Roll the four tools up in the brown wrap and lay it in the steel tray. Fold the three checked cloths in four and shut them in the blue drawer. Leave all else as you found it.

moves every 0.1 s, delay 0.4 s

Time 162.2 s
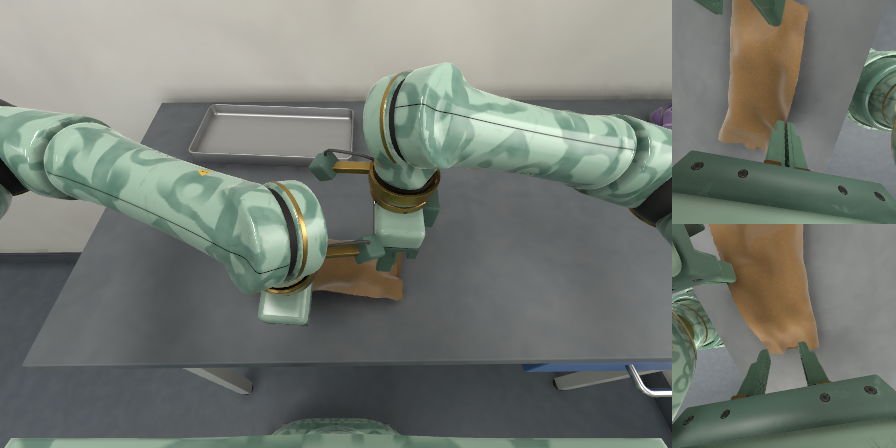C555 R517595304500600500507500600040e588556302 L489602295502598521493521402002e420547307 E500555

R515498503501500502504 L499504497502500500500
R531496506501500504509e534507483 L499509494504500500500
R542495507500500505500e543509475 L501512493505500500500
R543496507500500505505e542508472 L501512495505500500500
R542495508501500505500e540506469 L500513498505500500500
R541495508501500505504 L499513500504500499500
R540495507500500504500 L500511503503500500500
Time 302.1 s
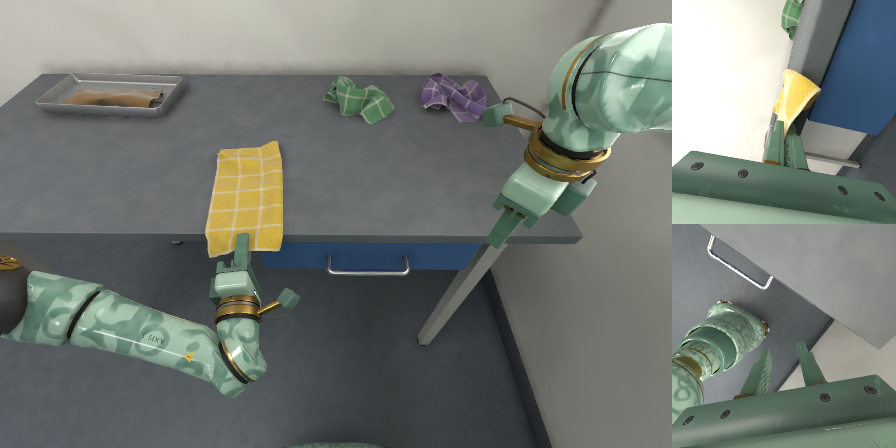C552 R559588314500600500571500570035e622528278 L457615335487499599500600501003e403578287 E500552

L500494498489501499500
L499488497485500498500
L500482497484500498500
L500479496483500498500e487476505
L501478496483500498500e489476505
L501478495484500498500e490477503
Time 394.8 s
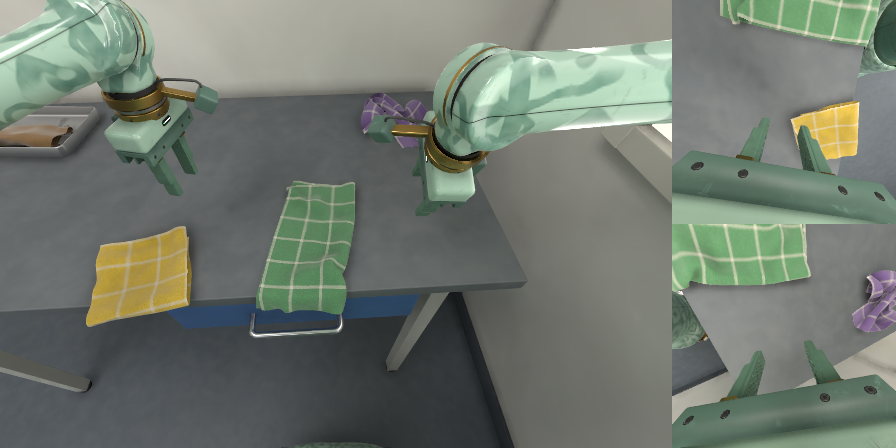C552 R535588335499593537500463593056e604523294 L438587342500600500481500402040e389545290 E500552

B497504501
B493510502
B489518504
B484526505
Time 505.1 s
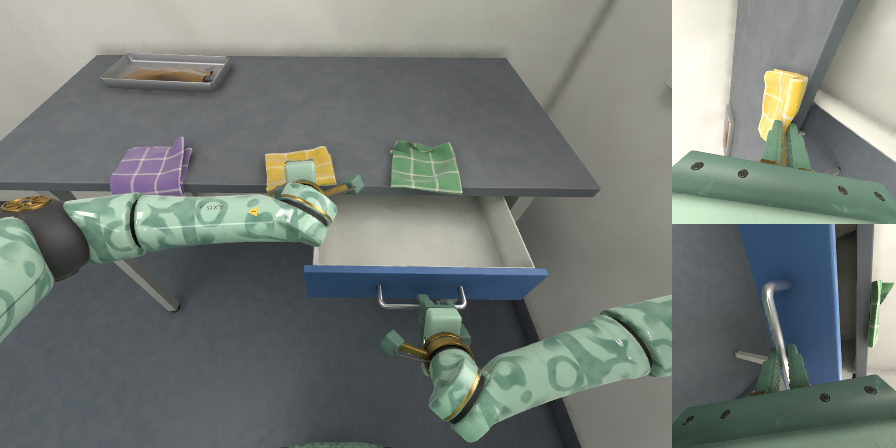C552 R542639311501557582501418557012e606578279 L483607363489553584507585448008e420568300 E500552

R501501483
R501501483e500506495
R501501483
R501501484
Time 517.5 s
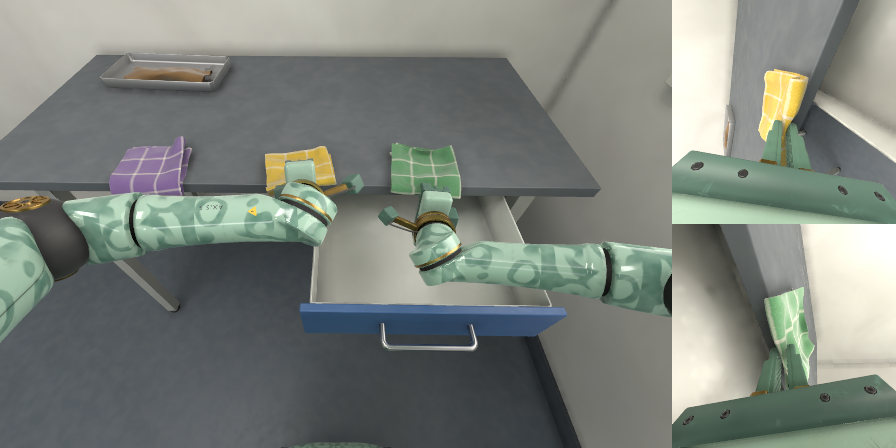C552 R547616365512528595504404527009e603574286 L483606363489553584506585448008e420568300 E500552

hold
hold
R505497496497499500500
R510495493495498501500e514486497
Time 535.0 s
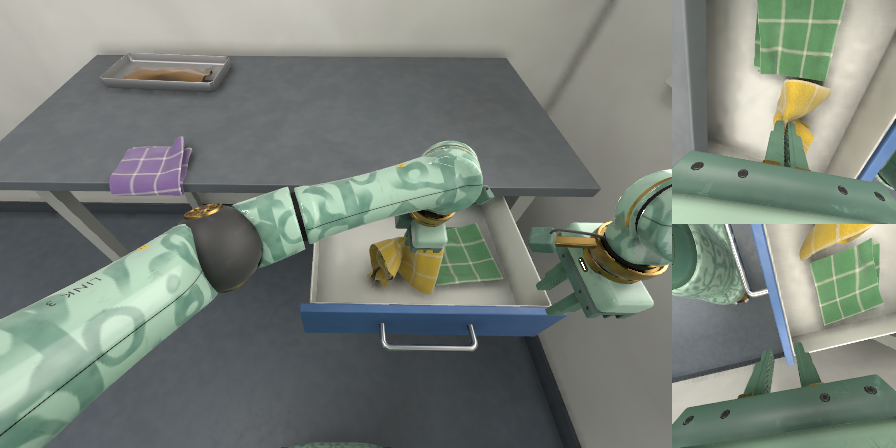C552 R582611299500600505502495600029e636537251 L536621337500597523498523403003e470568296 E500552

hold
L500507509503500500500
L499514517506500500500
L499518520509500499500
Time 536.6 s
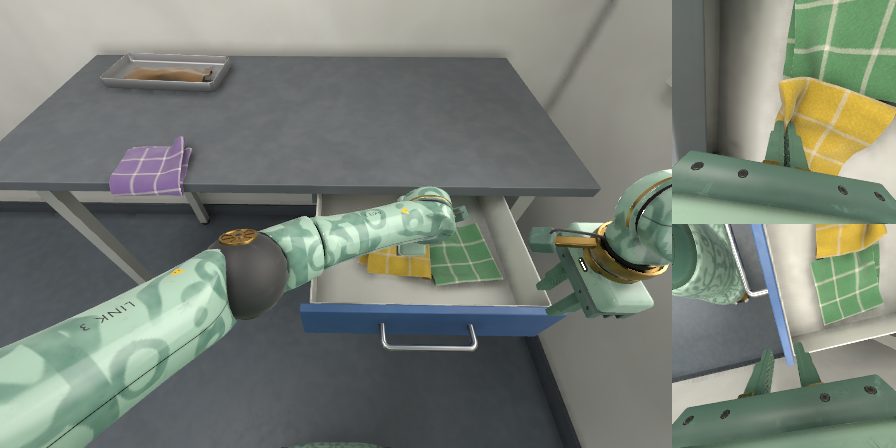C552 R582611299500600505502495600029e636537251 L536639354500587548498548413003e476572291 E500552

L499498502503500499513
L498497506506500499523
L499498509509500500500
L500499511511500500500
L498499513512501500500
L495500514512501500500
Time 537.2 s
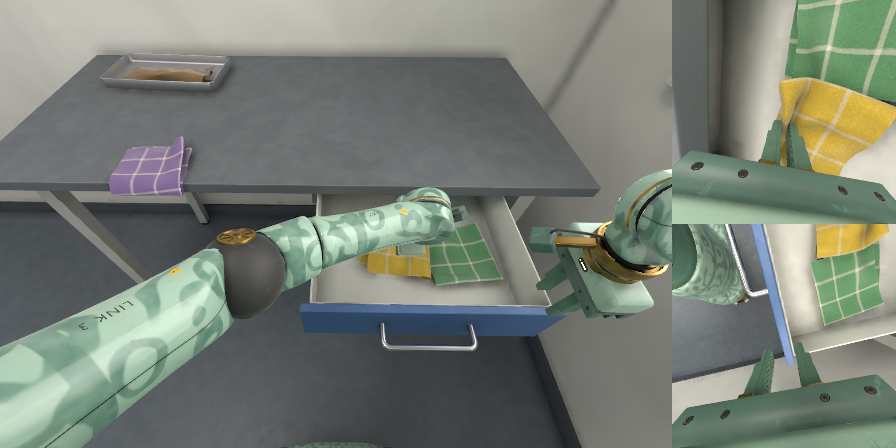C552 R582611299500600505502495600029e636538251 L536639354501586551499551414023e475572291 E500552

L496501513511500499500
L499502513510500499500
L501501511508500500500
L500499508506500500500
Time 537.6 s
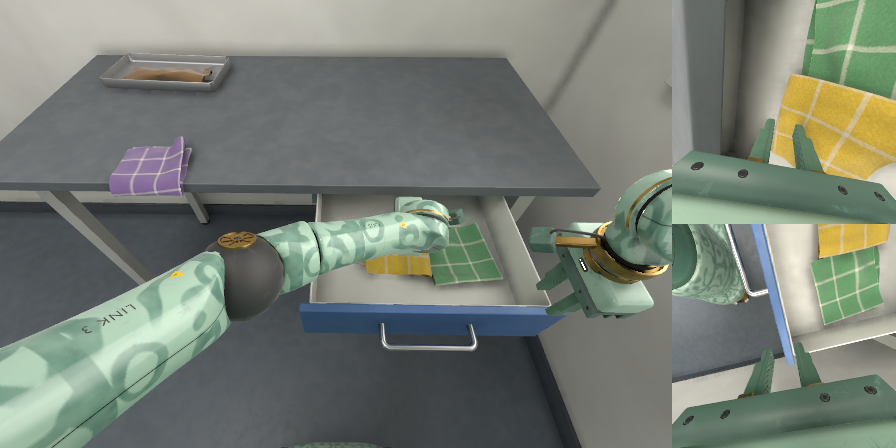C552 R582611299500600505502495600029e636538251 L535639360501577563498563423026e475573291 E500552

L500491501
L500482493
L499472483e475497516
L499464476500500500504e473496515
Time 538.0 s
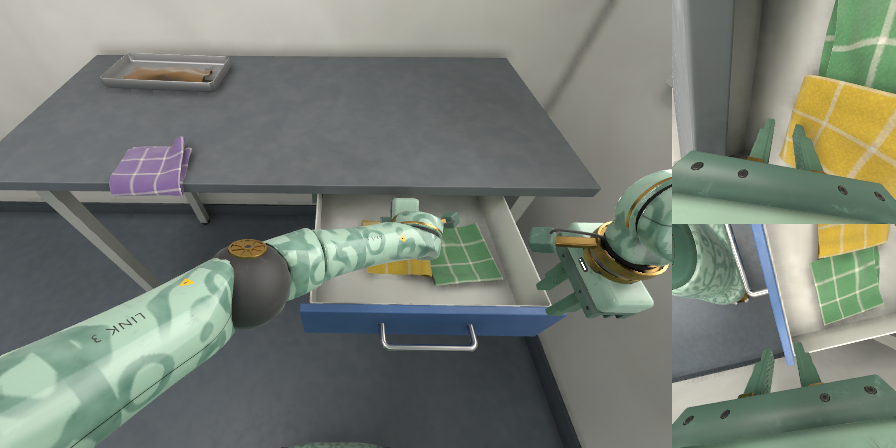C552 R582611299500600505502495600029e636537251 L535639365501568573499573432026e477574289 E500552

L499460473e477496512
L499461474e484498508
L499475483e492499504
L500490494e499499501
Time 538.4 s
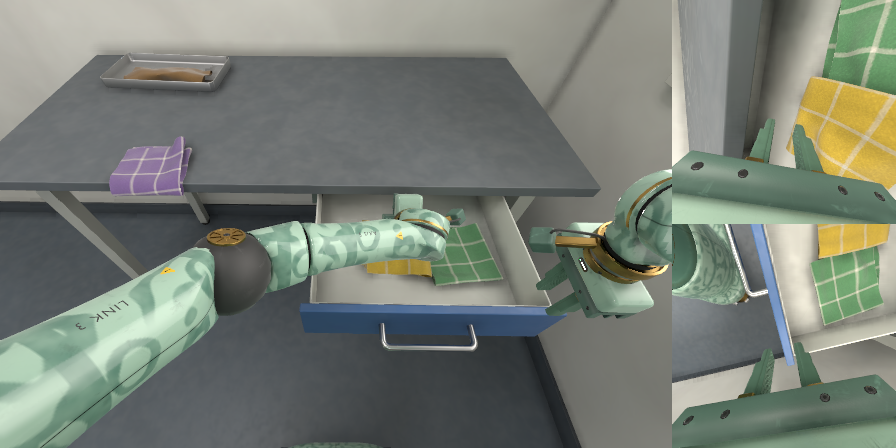C552 R582611299500600505502495600029e636538251 L534631361502567574499574433027e471574293 E500552

L500498500e501500500
Le501500500
hold
hold
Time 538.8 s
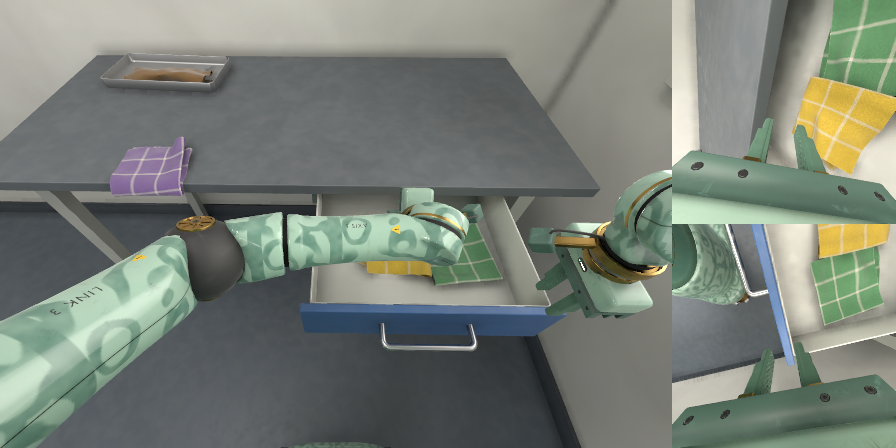C552 R582611299500600505502495600029e636538251 L534618352502567574499574433030e463573297 E500552

L488485496
L476472494
L464468494
L458472495e458498509
L453481497e454498506
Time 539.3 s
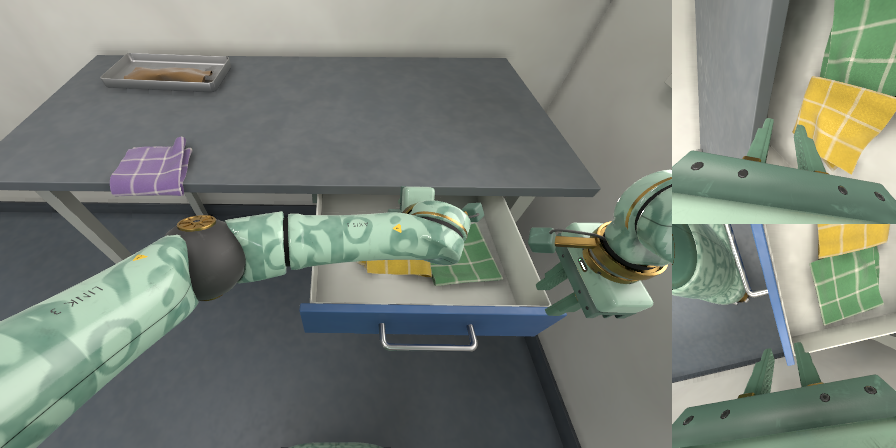C552 R582611299500600505502494600029e636538251 L534618353502567574499574433030e463573297 E500552

L450489500e452499502
L448494500e451500499
L450496500e454498496
L468498500
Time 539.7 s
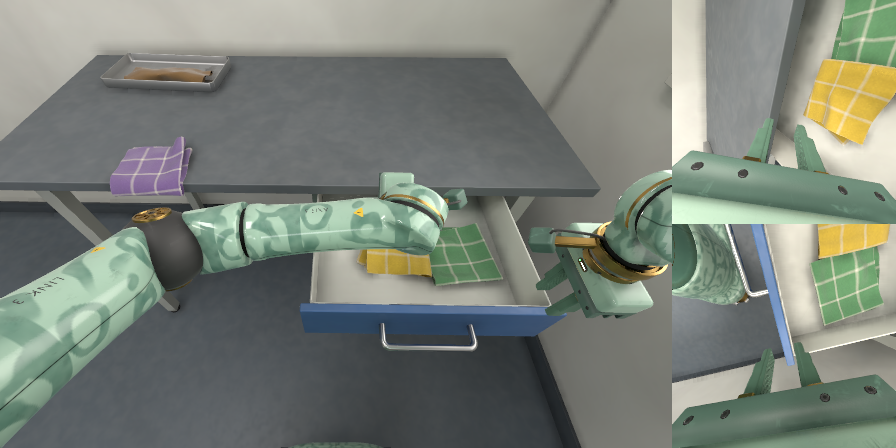C552 R582611299500600505502495600029e636538251 L522607350502567574499574433030e449573300 E500552

L487499500
hold
hold
L507505498493500501503
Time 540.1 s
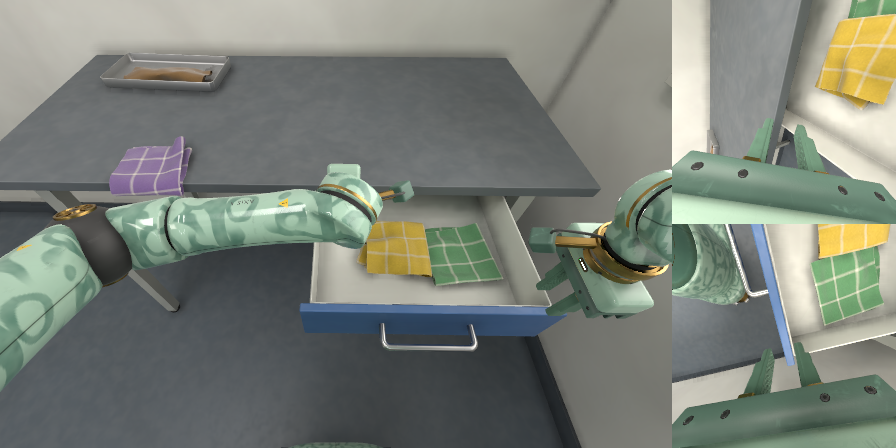C552 R582611299500600505502495600029e636538251 L501603350502567574499574433030e429572300 E500552

L514510497486501501504
L518512496483502501500
L517513496483502501506
L516513495483502501500
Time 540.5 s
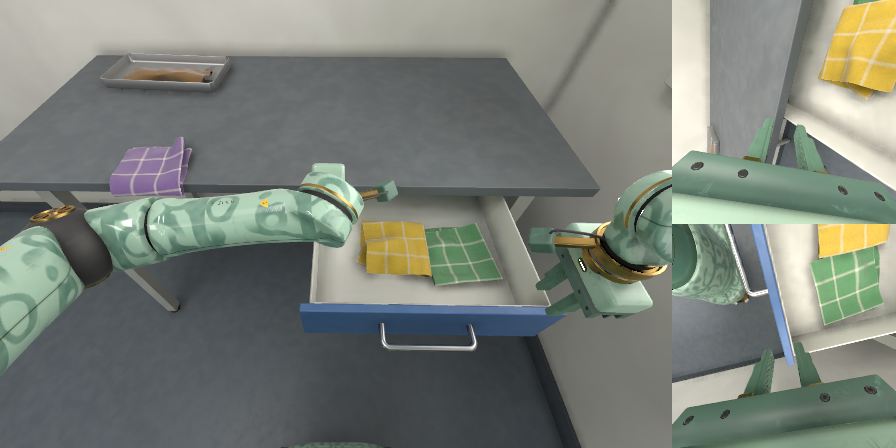C552 R582611299500600505502495600029e636538251 L498603350502567574499574433030e426572300 E500552

L516514495483502501500
L515515496483502501500
L513516497483502501504
L510517498484502501500
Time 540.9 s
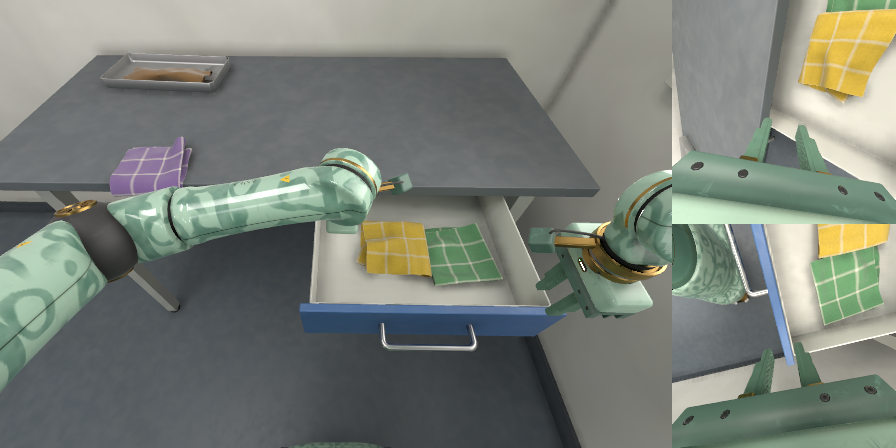C552 R582611299500600505502495600029e636538251 L504608349502581558496558419036e433571301 E500552

L508518498484502501500
L506519498484502501500
L505520499484502501505
L504522500489501500500
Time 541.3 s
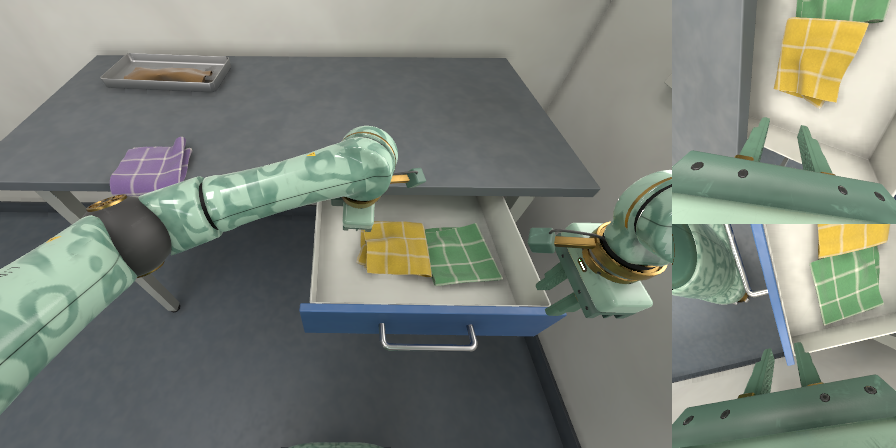C552 R582611299500600505502495600029e636538251 L511615347502593536493536407040e443570302 E500552

L503525502494501500503
L502525504
L502524504
L501521504
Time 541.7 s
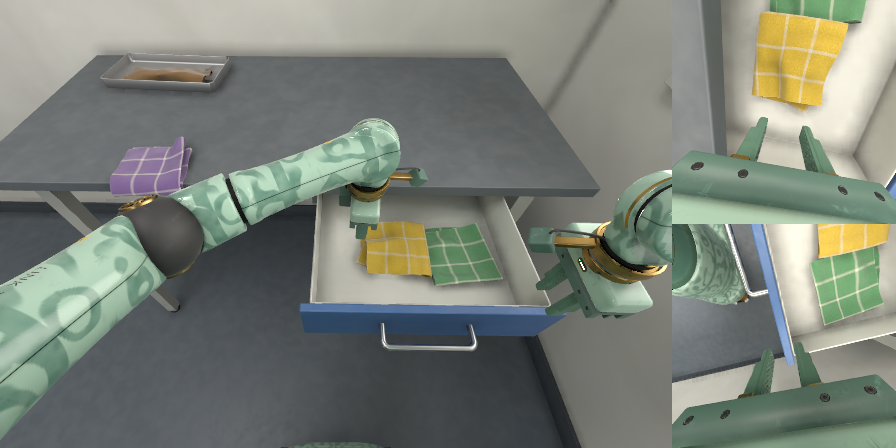C552 R582611299500600505502495600029e636538251 L514623347501599513489513401045e452569301 E500552

L500518503
L500510502
hold
hold
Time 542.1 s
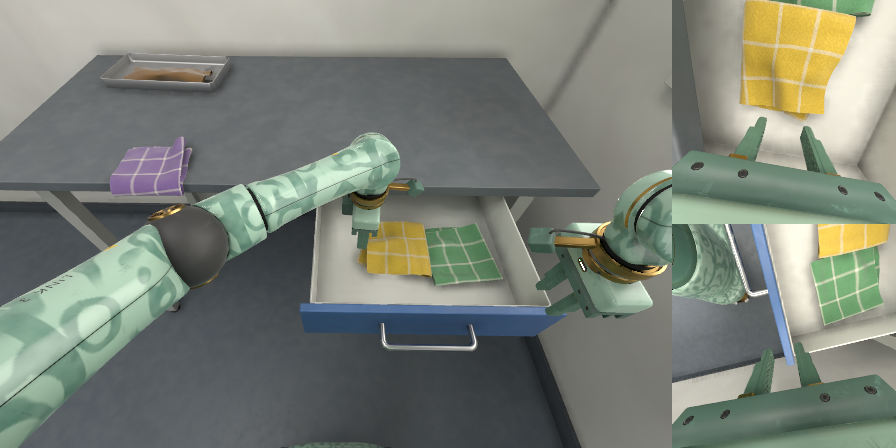C552 R582611299500600505502495600029e636538251 L515634348501600506488506401048e459571299 E500552

hold
L500507500500500500506
L501515499
L501516499
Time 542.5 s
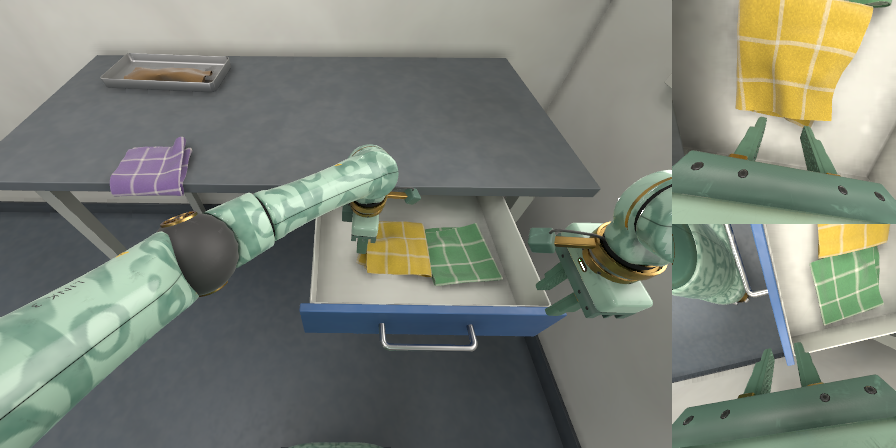C552 R582611299500600505502495600029e636538251 L515639349501600507488507401048e461572298 E500552

L500513499
L500510500
L500508500
L500505500
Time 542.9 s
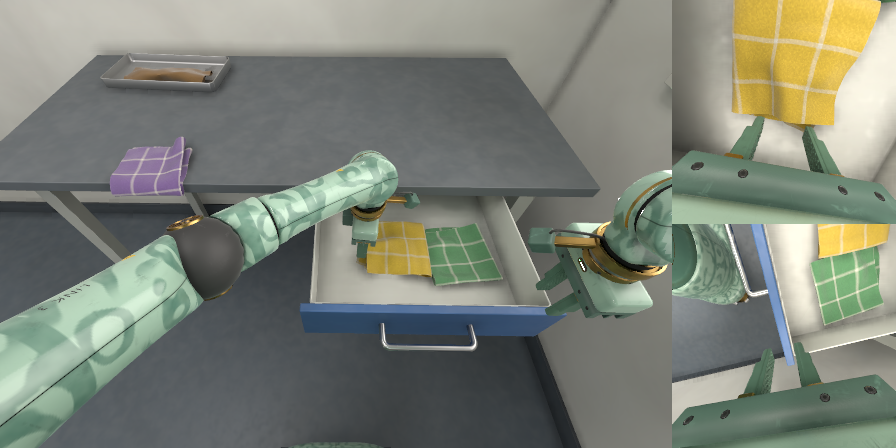C552 R582611299500600505502495600029e636538251 L515643348501600507489507401054e463573297 E500552

L500503500
hold
hold
L500502498500499500505
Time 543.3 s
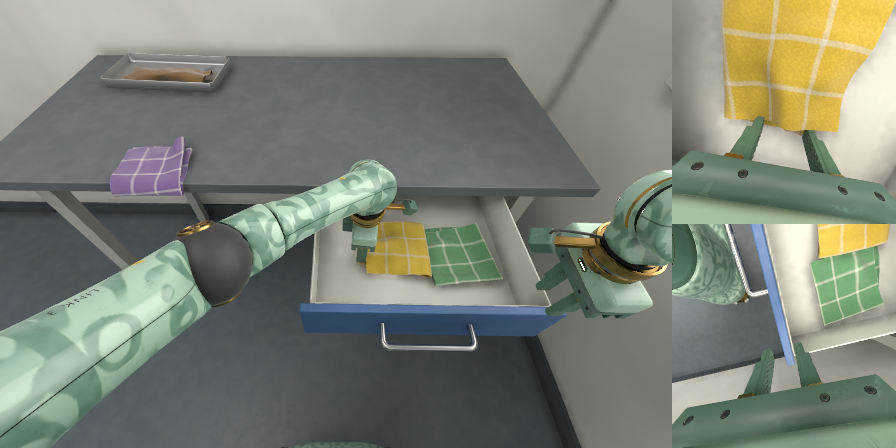C552 R582611299500600505502495600029e636538251 L515647349501600507488507401054e465574295 E500552

L500502497500498500510
L500502496500498500500
L500502496500498500506
L499502496500498500500
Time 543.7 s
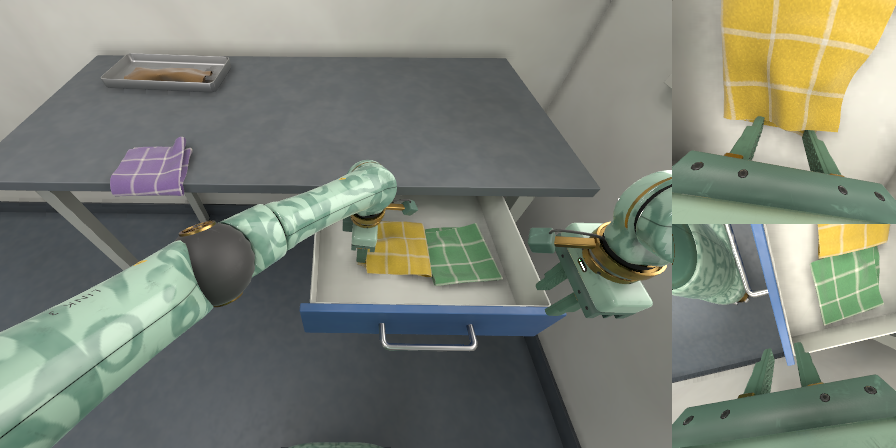C552 R582611299500600505502494600029e636538251 L515647349501600506489506401054e466574295 E500552

L499502496500498500506
L500502496500498500500
L500502495500498500505
L500502495500498500500
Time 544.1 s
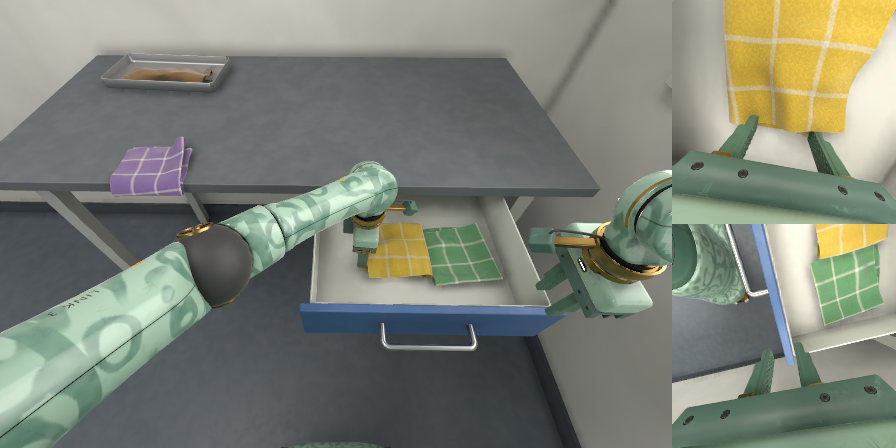C552 R582611299500600505502495600029e636538251 L516647347501600506491506401070e465574295 E500552

L500502496500498500500
hold
hold
hold
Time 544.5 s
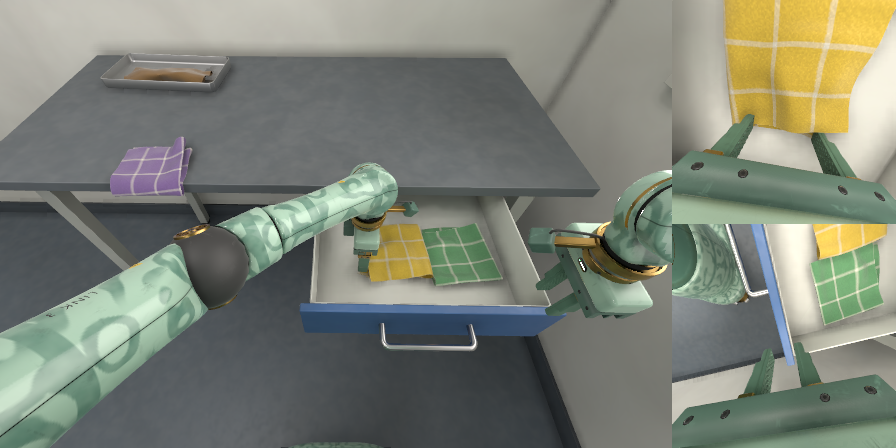C552 R582611299500600505502495600029e636538251 L516647346501600505494505400080e464575295 E500552

L500502500499500501500
L500502500497500501500
hold
L499502499500500500506
L499502498500499500500
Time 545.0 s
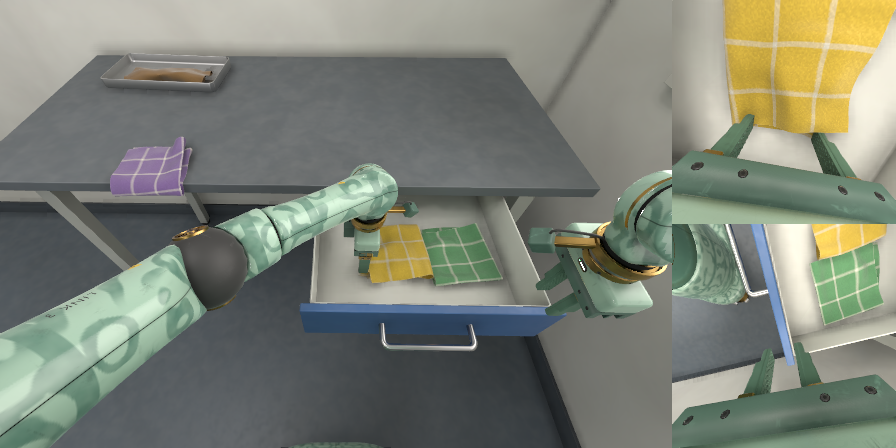C552 R582611299500600505502495600029e636538251 L516647345501600505495505400080e464576295 E500552

L500502497500498500506
L500502496500498500500
L500502496500498500506
L500502496500498500500
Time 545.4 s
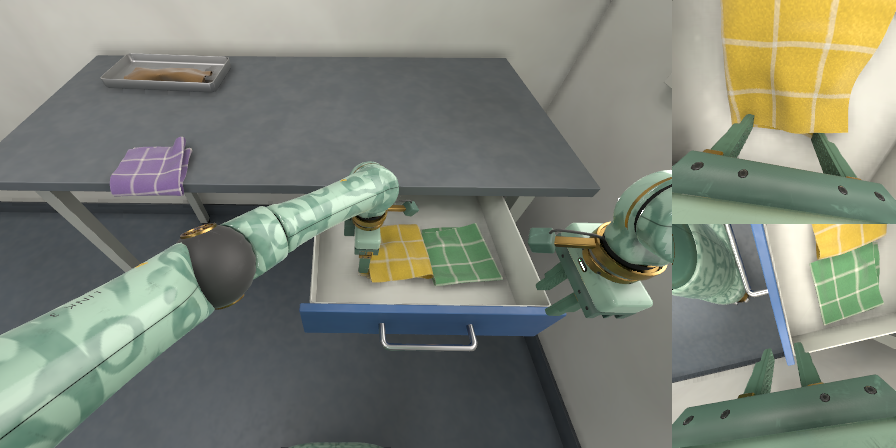C552 R582611299500600505502495600029e636538251 L516647345500600502495502400085e466574295 E500552

L500502496500498500504
L500502496500498500500
L500502497
hold
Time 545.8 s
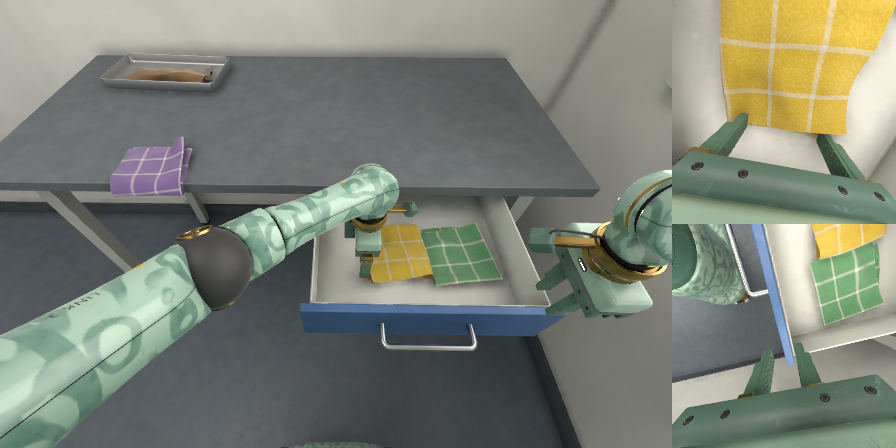C552 R582611299500600505502494600029e636538251 L516647344500600502498502400096e465575295 E500552

hold
hold
L499495498
L499487498
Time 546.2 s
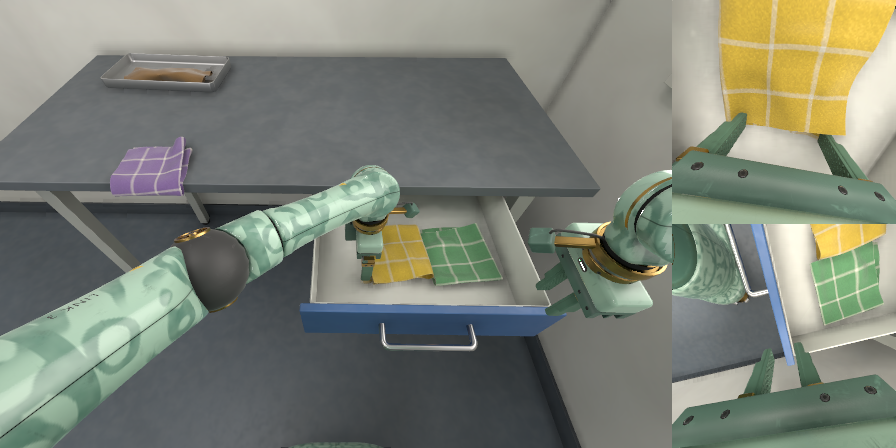C552 R582611299500600505502495600029e636538251 L516647343500600502500502400099e464576295 E500552

L500475499500499500500
L500466500500499500492e489489510
L498460500500500500495e486486512
L494457501502500501494
L489454503507500501500
L484454504513500500487
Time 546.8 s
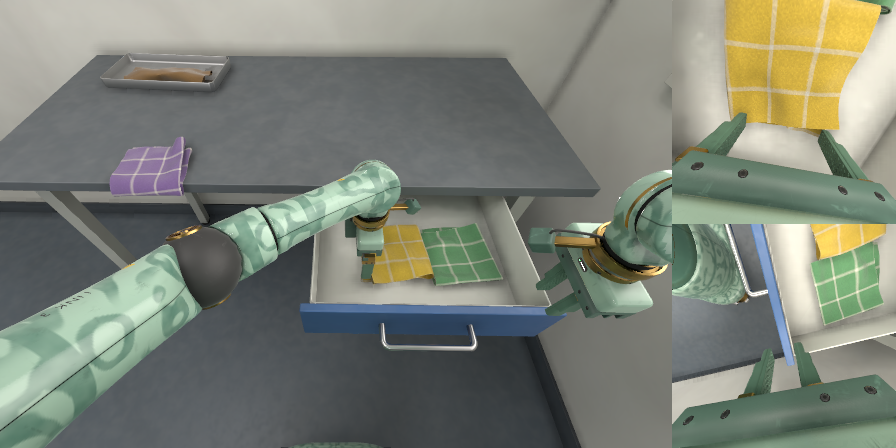C552 R582611299500600505502495600029e636538251 L516642343500600502501502400100e461576296 E500552

L475458505517500500500
L466463505517500500494
L459469505517500500500
L456476505517500500494
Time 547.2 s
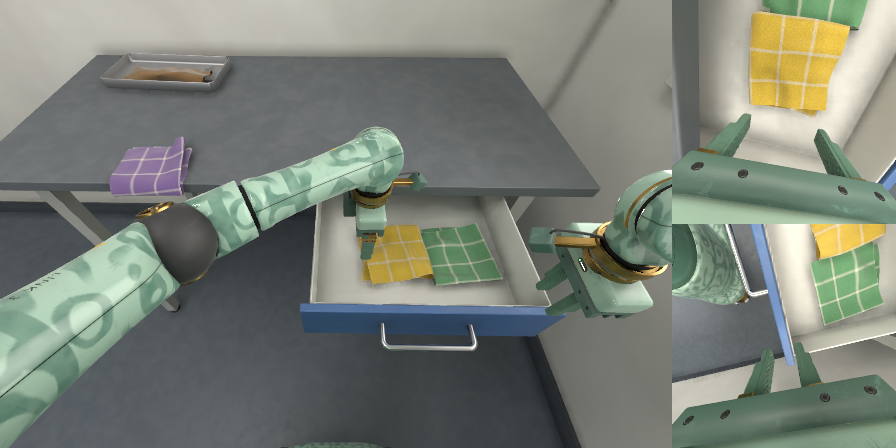C552 R582611299500600505502495600029e636538251 L514625343500600507501507400089e453570301 E500552

L453485506518500501500
L450492506518500501493
L449497505518501500500
L450498505517501500495
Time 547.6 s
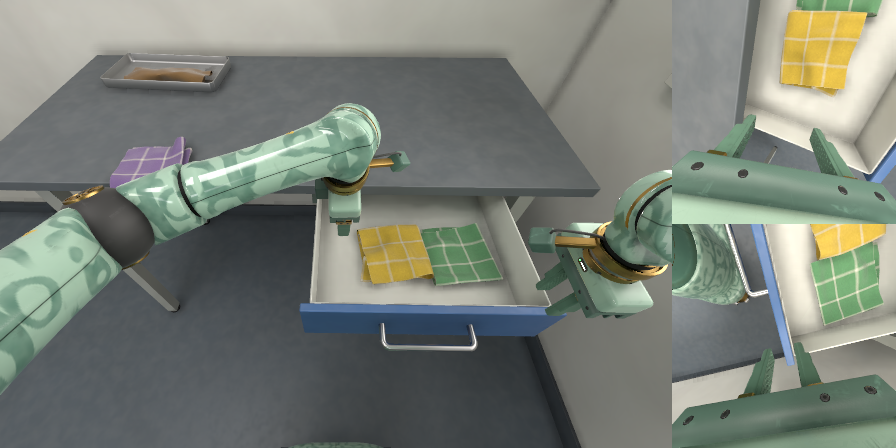C552 R582611299500600505502495600029e636538251 L501609346501595532501532405076e434568303 E500552

L450499505517500500500
L450500505518500500500
L450500505518500500500
L451499505518500500500
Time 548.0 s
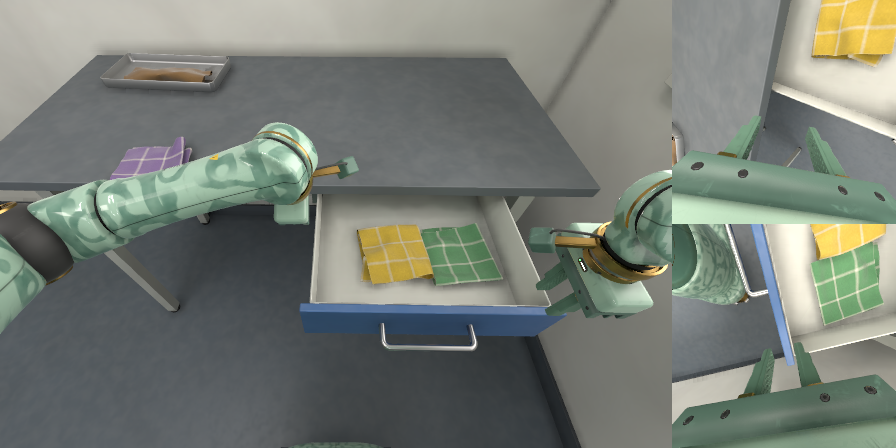C552 R582611299500600505502495600029e636538251 L481604348501583555501555417063e413569297 E500552

L450499504518500500500
L450500504518500500500
L450501504518500500500
L451503505518500500500
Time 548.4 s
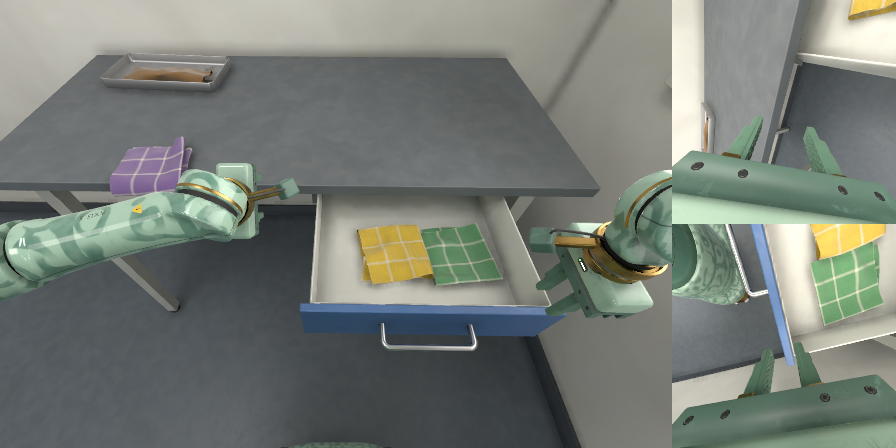C552 R582611299500600505502495600029e636538251 L460604351501567575501575433058e393571284 E500552

L452506505518500500500e481492470
L453510506518500500500e486495475
L454513506519500500500e492501480
L454515506518500501500
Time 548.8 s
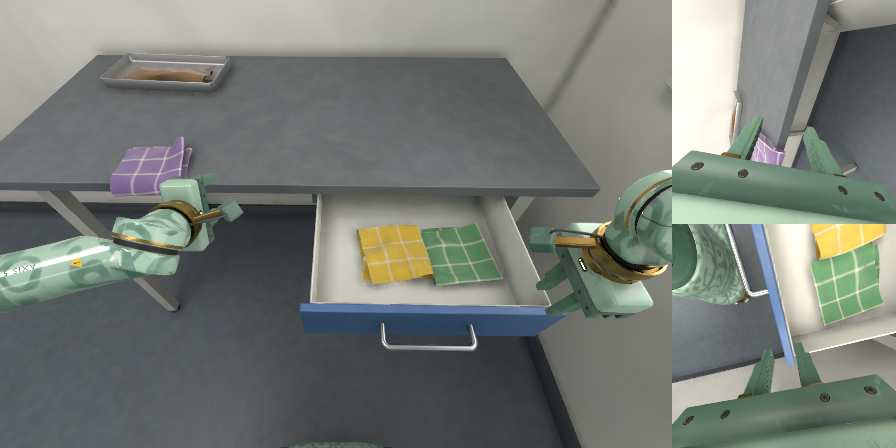C552 R582611299500600505502495600029e636538251 L440604353501545589501589455058e378568268 E500552

L456515505517500501500
L459514505516500500500
R500500500 L465514504510500500500
L472512503
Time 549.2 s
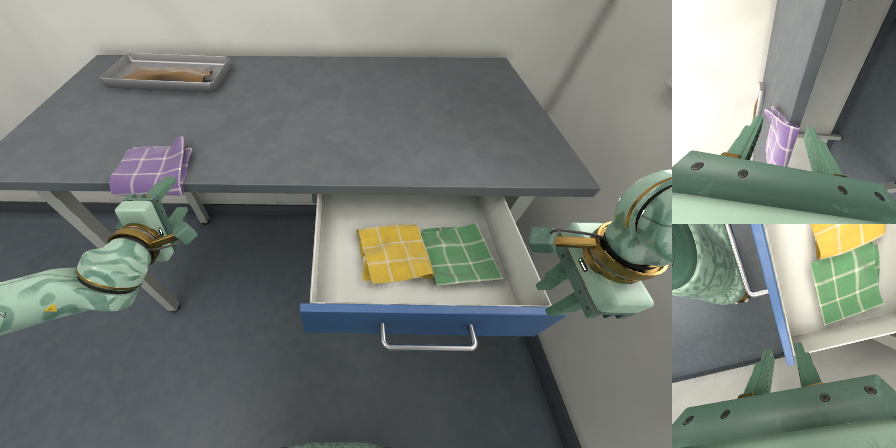C552 R582611299500600505502495600029e636538251 L420608356500521598501598479058e372566257 E500552

L483506502
L494502501500500500500
L500500500
hold
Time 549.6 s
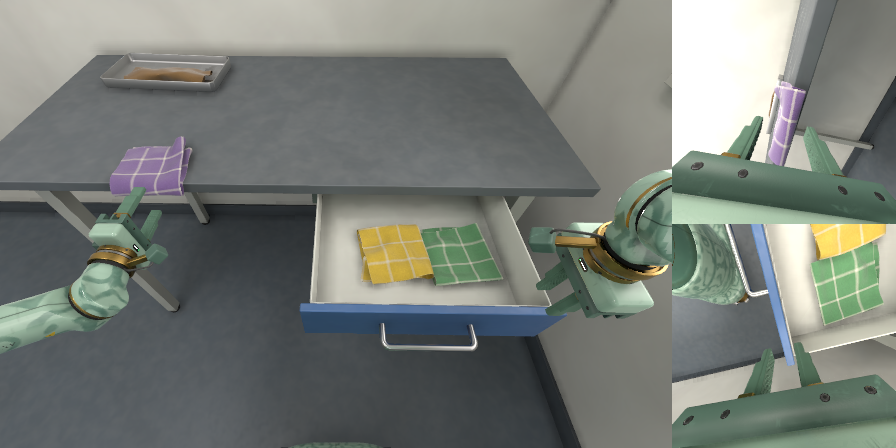C552 R582611299500600505502495600029e636538251 L403614358501501600500600499058e373570254 E500552

L500499500499500500500
L497498505494500500500
L495497510489500500500
L495498514486500500500
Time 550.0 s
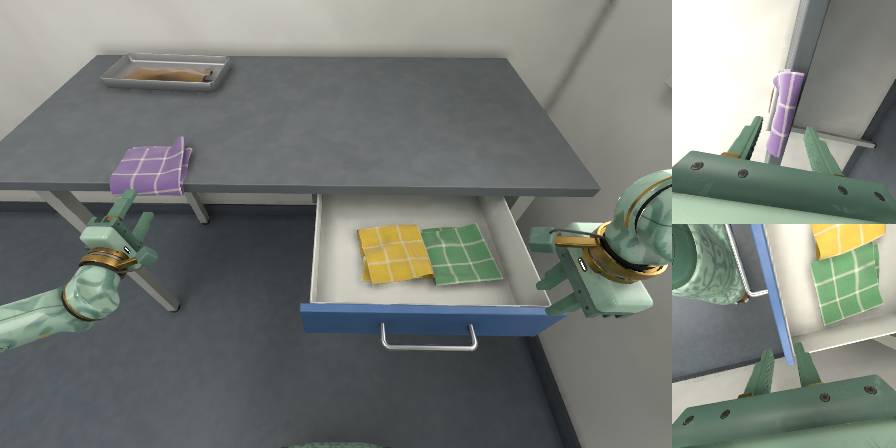C552 R582611299500600505502495600029e636538251 L398616358501500600500600500058e373570254 E500552

L496500514486500501500
L498501514488500500500
L499501514490500500500
L500503513494500500500
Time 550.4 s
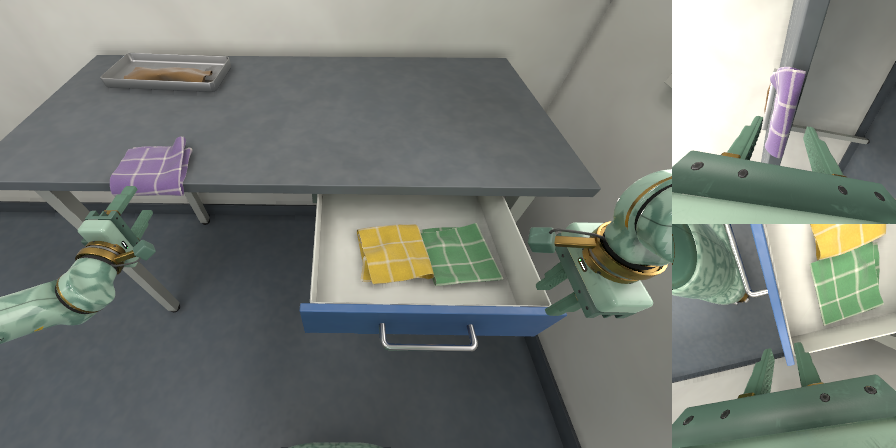C552 R582611299500600505502495600029e636538251 L397616361501508600500600492058e372568254 E500552

L500506511
L500511507499500500500
L500512503
L500508498e502502502
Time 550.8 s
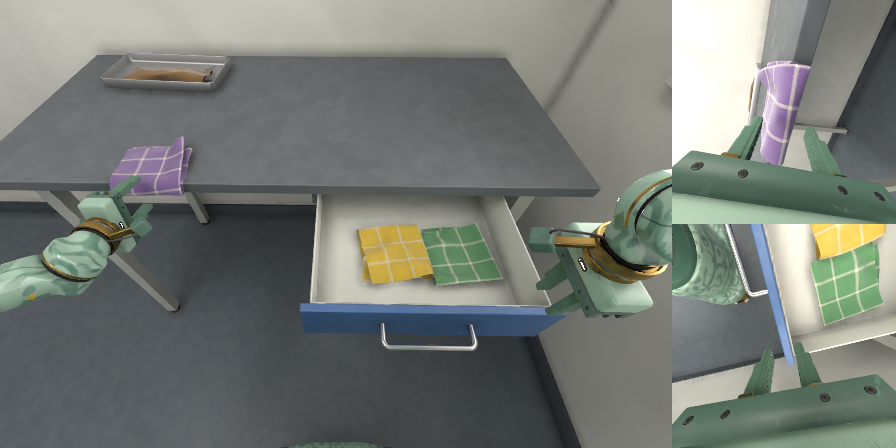C552 R582611299500600505502495600029e636538251 L396616367500525597500597475058e371564258 E500552

L500503495500500500497e499498500
L500500493
L500500494500500500488
L500498496
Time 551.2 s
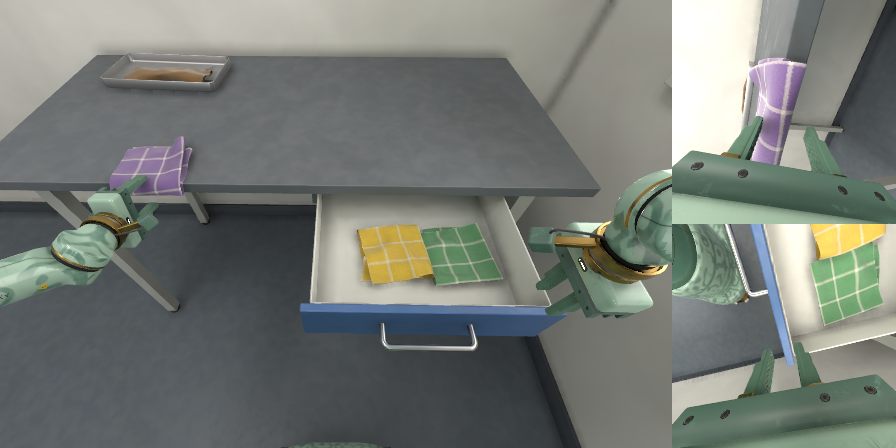C552 R582611299500600505502495600029e636537251 L396620370501528596500596472058e374566260 E500552

L499494500500500500486
L500491501
L500490501500500500490
L500490501500500500490
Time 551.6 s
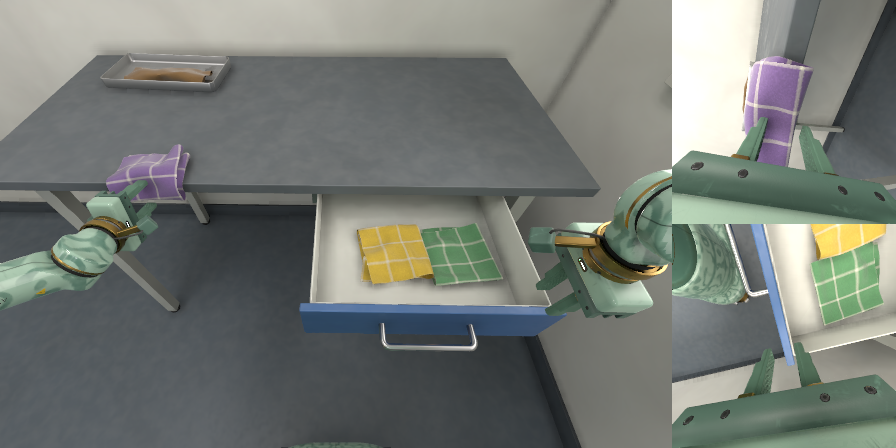C552 R582611300500600506502494600029e636538252 L396620368501527596500596473044e373566260 E500552

L499490502500500500490
L500492503500500500490
L500494502500500500495
L500497500500500500495
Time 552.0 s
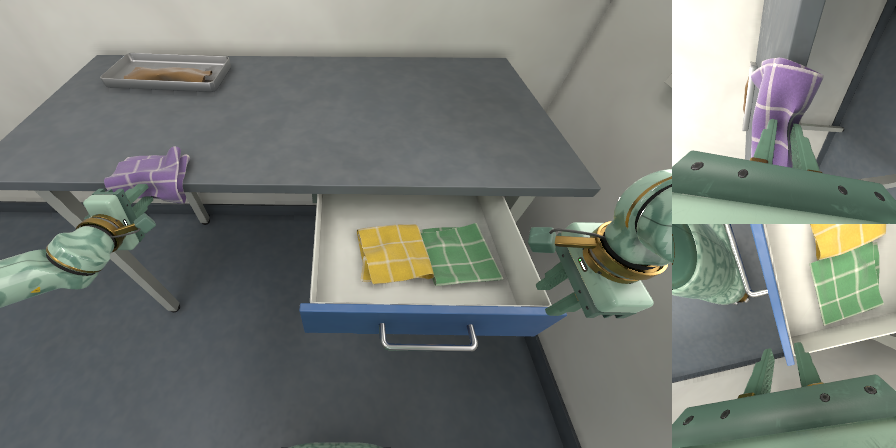C552 R582611299500600505502494600029e636538251 L396618368501527596500596473020e372564259 E500552

hold
hold
L500499500
hold
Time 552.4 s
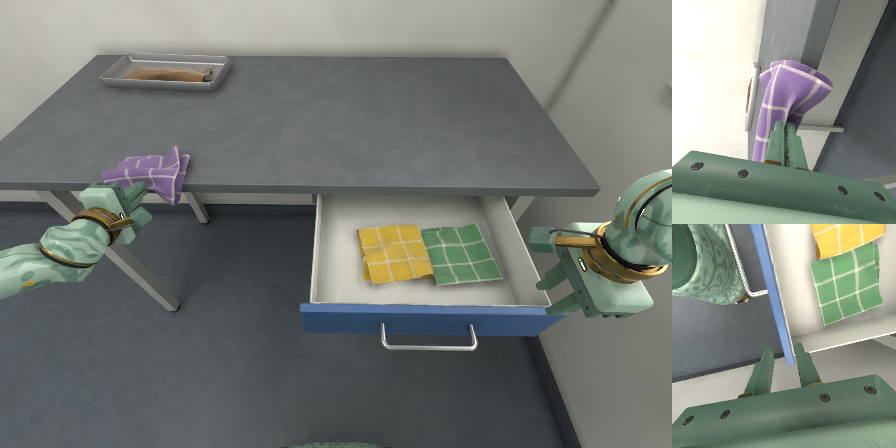C552 R582611299500600505502495600029e636538251 L396614369501528596500596472002e371562259 E500552

hold
hold
L500497497
L500494494
L500495495
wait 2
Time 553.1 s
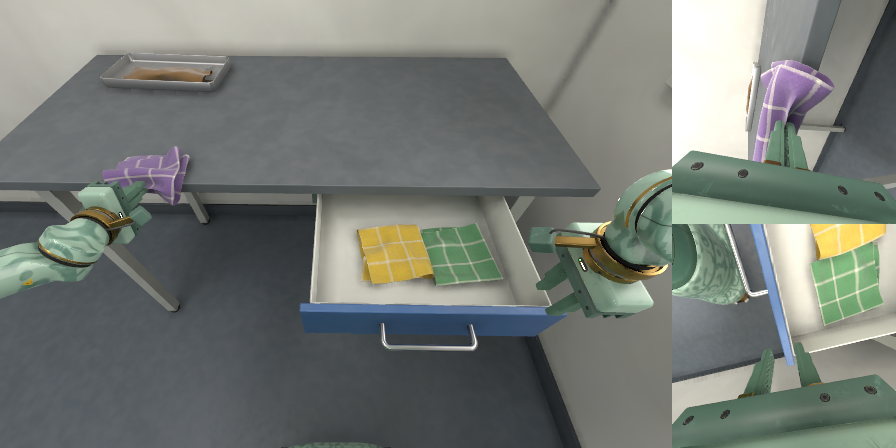C552 R582611299500600505502495600029e636538251 L396614369501528596500596472002e371562259 E500552

hold
hold
hold
L501499499
L503499499 B501501501
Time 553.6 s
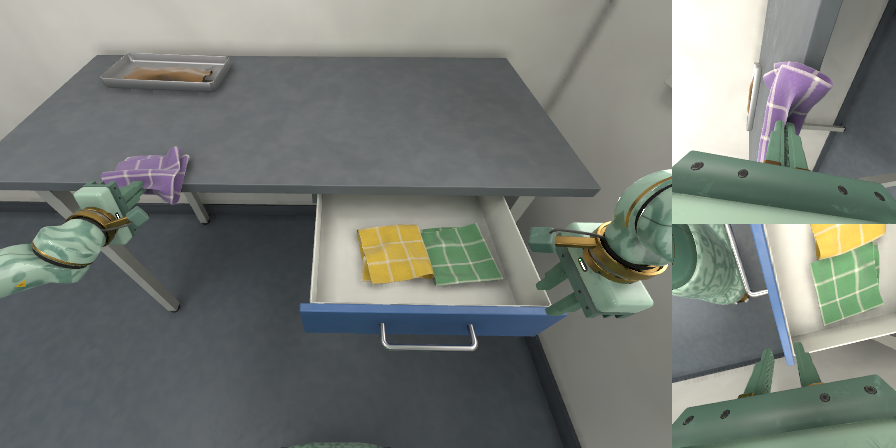C552 R582611299500600505502495600029e636538251 L396613367501528596500596472002e370561258 E500552

L504500499500501500500 B501502502
L506500500 B502503502
L507500500 B502503503
L509499500500501500500 B503504504
L510499499 B504505505
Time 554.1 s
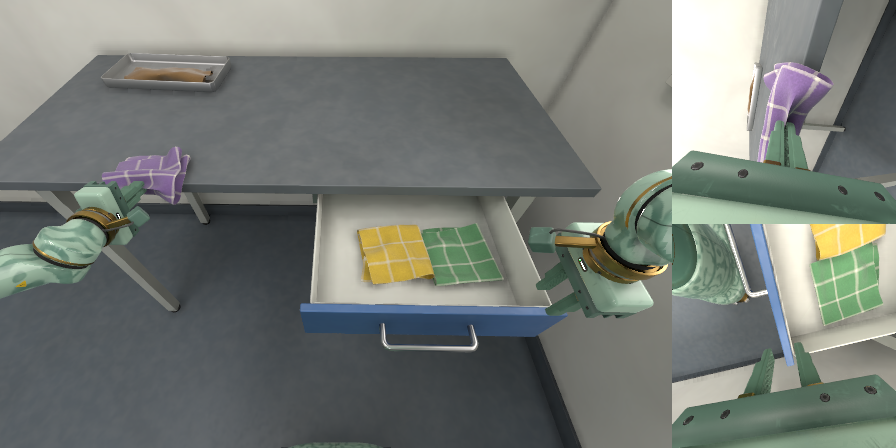C552 R582611299500600506502494600029e636538251 L397612367501528596500596472002e370561258 E500552

L511499499500501500500 B504506505
L512500499500501500500 B504507505
L514499498 B505508506
L516499498500502500500 B506508507
